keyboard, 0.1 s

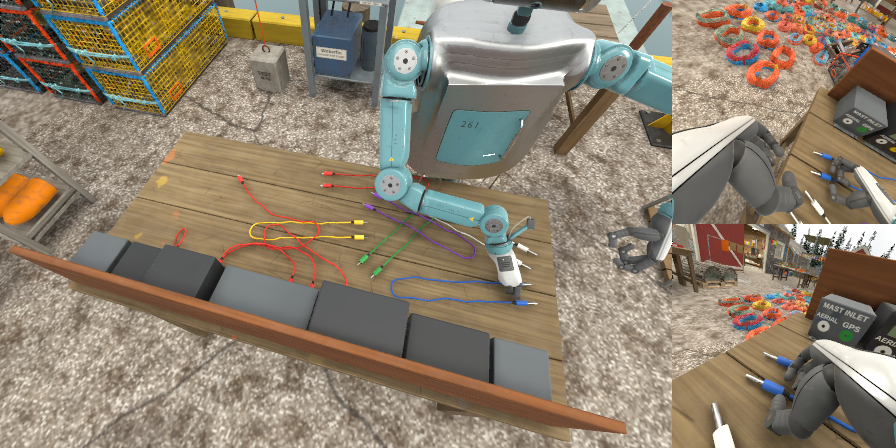R 488 844 298, 45 89 -3, -8 1 -100, 14, tips 17 27 106, 17 68 107, 6 43 74. L 658 691 319, -82 56 5, -34 -56 76, 14, tips 17 -26 106, 17 -68 108, 7 -43 74. Base. Camera 1672, -2 86 51, 100 3 0

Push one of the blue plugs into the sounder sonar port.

R> d2 f3
